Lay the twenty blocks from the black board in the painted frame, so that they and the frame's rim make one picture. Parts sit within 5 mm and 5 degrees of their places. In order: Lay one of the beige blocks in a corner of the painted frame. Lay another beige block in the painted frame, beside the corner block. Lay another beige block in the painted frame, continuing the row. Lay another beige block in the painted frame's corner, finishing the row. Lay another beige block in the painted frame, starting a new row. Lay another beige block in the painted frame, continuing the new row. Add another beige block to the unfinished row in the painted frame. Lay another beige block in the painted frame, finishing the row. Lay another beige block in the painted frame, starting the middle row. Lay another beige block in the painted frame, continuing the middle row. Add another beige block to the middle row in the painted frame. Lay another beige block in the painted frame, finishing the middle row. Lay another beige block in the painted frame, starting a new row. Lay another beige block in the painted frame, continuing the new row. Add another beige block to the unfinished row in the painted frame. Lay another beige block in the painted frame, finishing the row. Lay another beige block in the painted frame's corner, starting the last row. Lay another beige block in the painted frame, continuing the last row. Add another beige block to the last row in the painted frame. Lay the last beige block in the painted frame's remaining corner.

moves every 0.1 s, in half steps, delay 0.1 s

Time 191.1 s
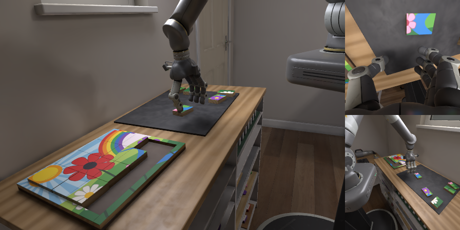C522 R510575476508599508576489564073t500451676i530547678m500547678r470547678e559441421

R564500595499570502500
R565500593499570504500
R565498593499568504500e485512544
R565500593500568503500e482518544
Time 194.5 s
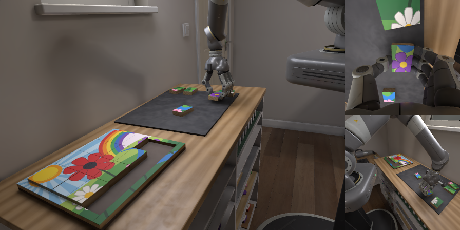C522 R547583531502600498576497435048t500462675i530534678m500534678r470534678e549455454

R481456469498472499500
R469474447500456500500
R458490429500440500500
R451498419500432500500
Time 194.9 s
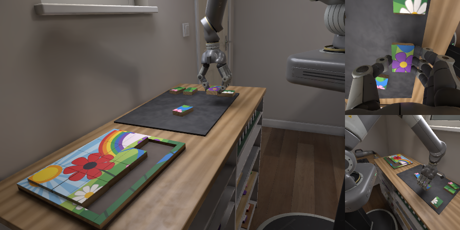C522 R542575522503600498590497457048t500462675i530534678m500534678r470534678e554446447

R449500418500430500500
R449500418500430500500
R448500416500430500500
R449500415497430500500
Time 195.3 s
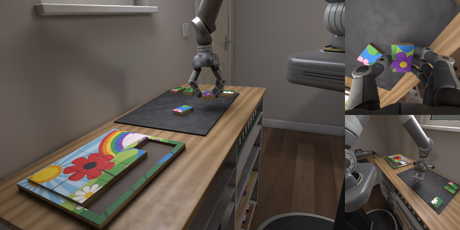C522 R531575503503600501599497510048t500462675i530534678m500534678r470534678e558440438

R450498416497430500500
R451498419500428500500
R449498418500428500500
R449500418499430502500
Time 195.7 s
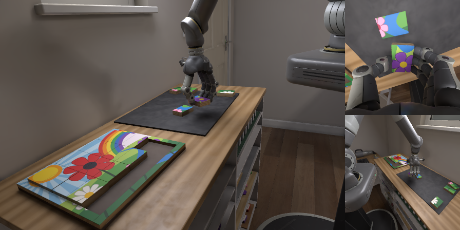C522 R519575485503600502579497562048t500462675i530534678m500534678r470534678e562436431

R449500418499430502500
R449498418499430502500
R450498416499430502500
R452500417500430500500
